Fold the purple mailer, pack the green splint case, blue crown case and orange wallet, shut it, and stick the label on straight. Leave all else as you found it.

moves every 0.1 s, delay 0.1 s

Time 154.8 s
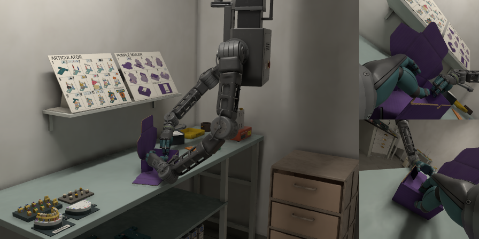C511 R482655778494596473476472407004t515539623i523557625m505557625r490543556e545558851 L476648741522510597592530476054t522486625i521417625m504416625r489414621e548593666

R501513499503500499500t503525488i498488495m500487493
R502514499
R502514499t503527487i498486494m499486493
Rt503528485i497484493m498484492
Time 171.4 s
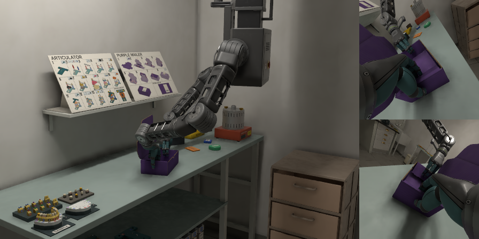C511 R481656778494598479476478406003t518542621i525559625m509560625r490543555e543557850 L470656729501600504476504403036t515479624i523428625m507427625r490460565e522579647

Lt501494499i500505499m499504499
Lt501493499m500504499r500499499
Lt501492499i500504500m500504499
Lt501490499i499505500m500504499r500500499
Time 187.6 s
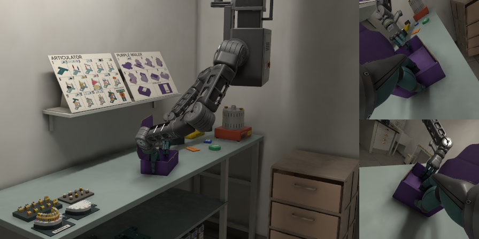C511 R481656778494598479476478405003t518542621i525559625m509560625r490543555e543557850 L470660727502600503476504403019t515471627i522438624m504436627r486438622e521578648

Li499516493m500501499r502513496
Li498516493m500503499r502514495
hold
hold
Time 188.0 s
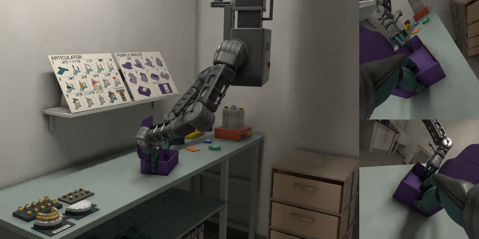C511 R481656778494598479476478405003t518542621i525559625m509560625r490543555e543557850 L470660728502600503476503403016t515472627i522443623m504438626r487443621e520578648

hold
hold
hold
hold
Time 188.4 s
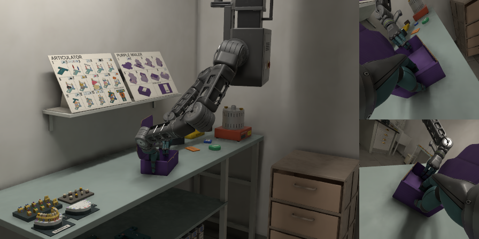C511 R481656778494598479476478405003t518542621i525559625m509560625r490543555e543557850 L470661727502600503476503403012t515471627i521447622m504440626r487446620e520578648

hold
hold
hold
hold
L501500498506499499500
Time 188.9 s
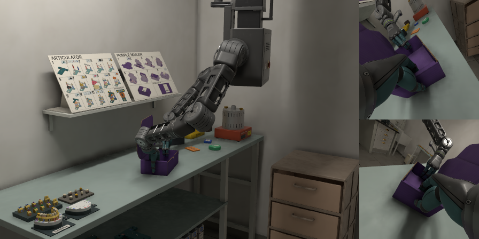C511 R481656778494598479476478405003t518542621i525559625m509560625r490543555e543557850 L470661727502600503476503403012t515471627i521447621m504440626r487447620e520578648

L500498496512499498500
L500498495515499497500
L500497495516500496500
L500497496516500496500
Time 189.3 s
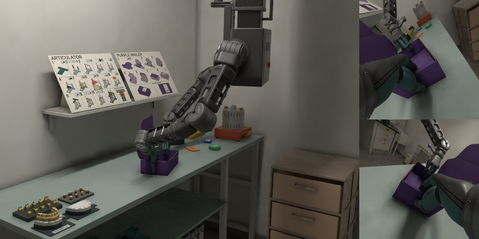C511 R481656778494598479476478405003t518542621i525559625m509560625r490543555e543557850 L470660727504599515477516404011t515470627i521448621m504440626r487447620e522579647

L500497496515499497500
L500498497509499498500
Li499509495
L500499499501500500500
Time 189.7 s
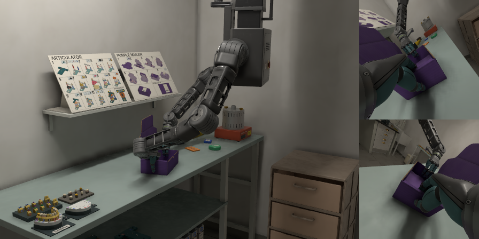C511 R481656778494598479476478406003t518542621i525559625m509560625r490543555e543557850 L470659726508594532479533408011t514470627i521448621m504440626r487447620e525581649

hold
hold
L501500500496500501500
L501502501491500502500
L501503502488500503500
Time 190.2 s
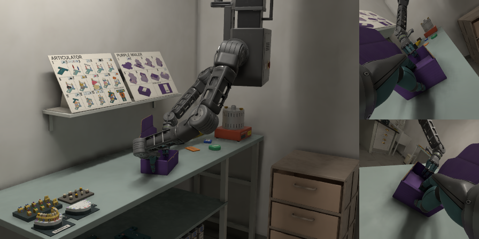C511 R481656778494598479476478406003t518542621i525559625m509560625r490543555e543557850 L470659727508595532478533408011t514470627i520448621m504440626r487447620e524581649

L501504502488499503500
L502503502489499502500
L502504502490500502500
L502505502492500502500
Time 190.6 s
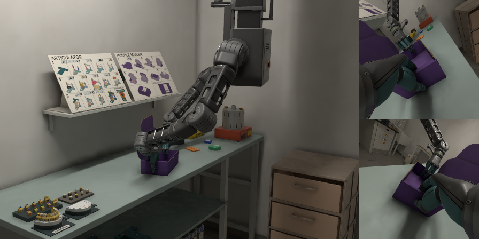C511 R481656778494598479476478405003t518542621i525559625m509560625r490543555e543557850 L470660727504599515477516404010t515470627i520449620m504440626r488449619e522579647

L502505501495500501500
hold
L502504500499500500500
hold
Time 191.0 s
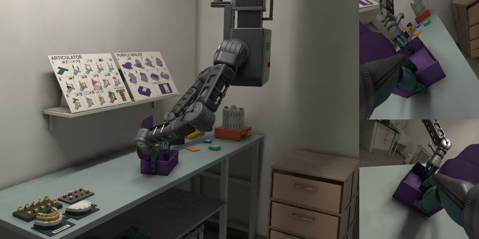C511 R480656778494598479476478405003t518542621i525559625m509560625r490543555e543557850 L469661727502600507477508403010t515470627i520450619m504440626r488450619e521578647

hold
L501504499t502479493i500512492m501508497r501508494
Lt505466485m501516491r502514491
Li500512492m501516491
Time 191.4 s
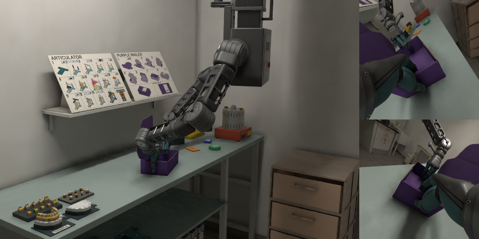C511 R481656778494598479476478405003t518542621i525559625m509560625r490543555e543557850 L470661727502600507477507403009t515470627i520451619m504442625r488450618e521578647

Lm501515490
Lm501514489
hold
Lt504465486
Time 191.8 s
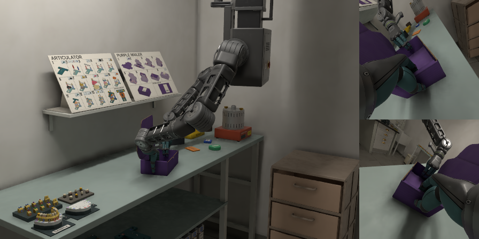C511 R480656778494598479476478405003t518542621i525559625m509560625r490543555e543557850 L469661727502600506476507403004t516471626i520452618m504452620r490452617e520578647

Lm500512491r500511493
hold
hold
L501505498500499500500
L501508498498499500500
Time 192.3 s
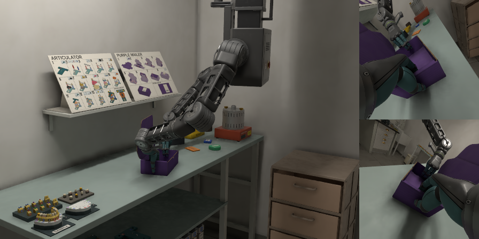C511 R480656778494598479476478405003t518542621i525559625m509560625r490543555e543557850 L469661728502600506476507403004t516471626i520452618m505452620r490452617e520578648

L501510498496499500500
L501512498496499500500
L501513498496499501500
L501513498496499501500
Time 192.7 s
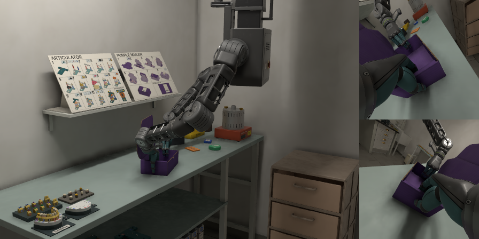C511 R480656778494598479476478405003t518542621i525559625m509560625r490543555e543557850 L469661728501600502476502403003t516471626i520453617m505453619r490453616e519578648

L501513497495499501500
L501513497495499500500
hold
L501512496499499499500
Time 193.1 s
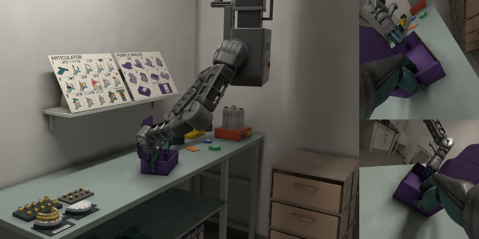C511 R480656778494598479476478405003t518542621i525559625m509560625r490543555e543557850 L469662728499600495476495403003t516472626i520455616m505454617r490455614e518577649

L501513495
hold
hold
L501512495500499499500
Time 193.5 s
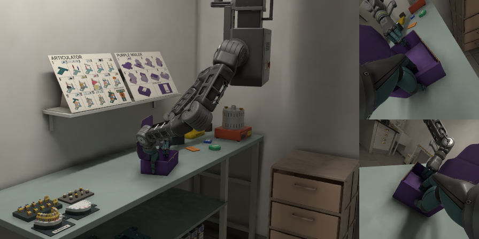C511 R480656778494598479476478405003t518542621i525559625m509560625r490543555e543557850 L469662728498600493476493403003t516473626i520455615m505454617r490455614e518577649

hold
hold
L501513495
L503515495499499499500
L504516495497499500500
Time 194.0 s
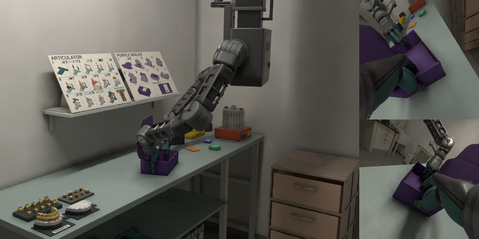C511 R480656778494598479476478405003t518542621i525559625m509560625r490543555e543557850 L469662728498600493476493403003t516473626i520455615m505454617r490455614e518577649

L505517495495499500500
L505518495493499500500
L505518495492500500500
L505518495492500500500
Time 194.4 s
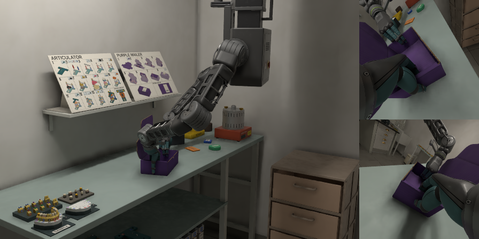C511 R480656778494598479476478405003t518542621i525559625m509560625r490543555e543557850 L469663729496599486477485404003t516474626i520457614m505455616r490456613e517577650

L505518494493499500500
L505519494493499500500
L505519494494499499500
hold
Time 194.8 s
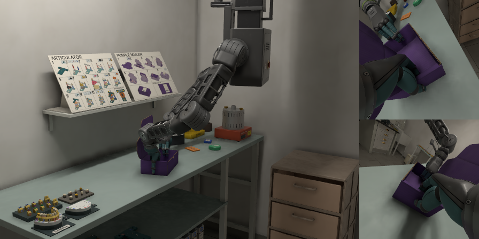C511 R480656778494598479476478405003t518542621i525559625m509560625r490543555e543557850 L469664729494598479477478405003t517474625i520457614m505455615r490456613e516578652

hold
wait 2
L506512492499499498500
L507507490502499497500
L507504490506498496500
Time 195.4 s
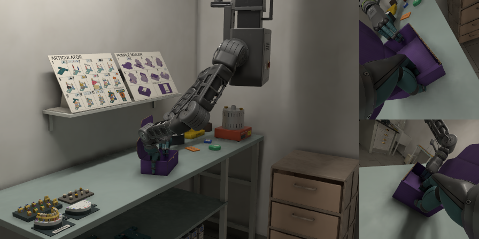C511 R480656778494598479476478405003t518542621i525559625m509560625r490543555e543557850 L469663729494598480476479405003t517474625i520457614m505455616r490456613e516578652

L507502490508498495500
L504502492506499497500
hold
L502504494500499499500
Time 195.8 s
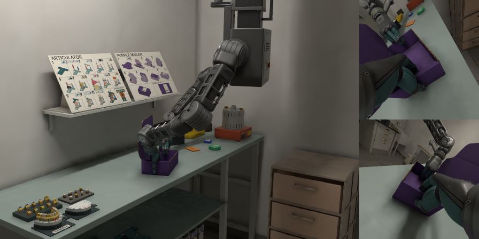C511 R480656778494598479476478405003t518542621i525559625m509560625r490543556e543557850 L470663727498599489476489403003t517472626i520455616m505454617r490456614e518577649

Li500509495
hold
Lt496505499i500484507m501486506r501486506
Lt494521498i500486505m501487505r502486506
Lt495521498i500485506m502486506r504484507
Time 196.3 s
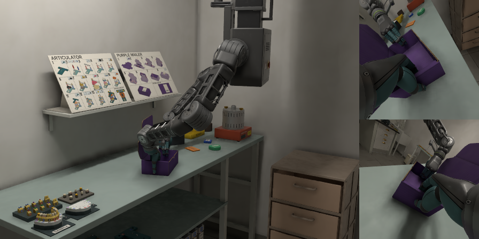C511 R480656778494598479476478405003t518542621i525559625m509560625r490543556e543557849 L470663727499599490476490403008t516472625i520449619m506449620r490450617e518577649

L502502499i500486503m501487503r502486503
L502501499t500501500i501485503m499487503r498488501
Lt500493500m498489501r496490500
Lt500491501i501494502m498494501r496493500
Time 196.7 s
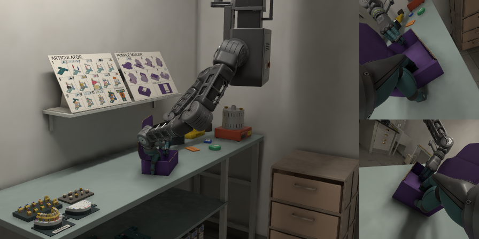C511 R480656778494598479476478405003t517542621i525559625m509560625r490543556e543557850 L471663726499599490477490403045t512490624i520430624m506431625r491432622e518577648

Lt500493500i500499501
hold
Li500501500r499500500
Li500502500
Li501502500m499501500
hold
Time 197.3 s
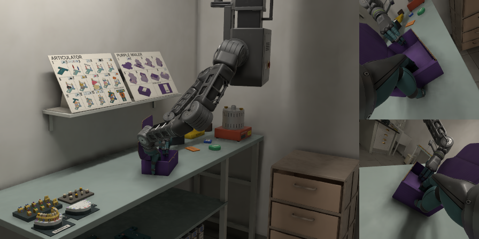C511 R480656778494598479476478405003t518542621i525559625m509560625r490543556e543557850 L471663726499599490477490403039t512482624i521428625m504427625r488427622e518577648

Li500499500m499501499
hold
Li499498500
Li499497500m500499500
hold
Li500496501m501499501
L502501500
Li501498501
Rt501520491i497487495m497487494
R505512500t500507498i499496499m499495499 L502498499i502499501
R505510500t500499500i500501500m500501500 L502492499i501500500
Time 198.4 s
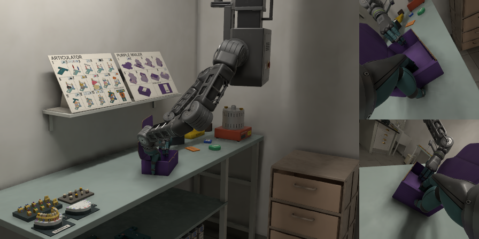C511 R480656778494598479476478405003t518542621i525559625m509560625r490543556e543557850 L471663726499599490477490403040t512482624i521427626m504427625r487427622e518577648

R505508500t500497500i500503500m501503500 L503476499
R505504500t500495500i500505500m501505499 L504461499i499502499
R505498500t499479502i500517500m500517499r500498505 L505453497501499500500t500499500
R505490500t498466502i500528500m499526500 L505454494502497499500
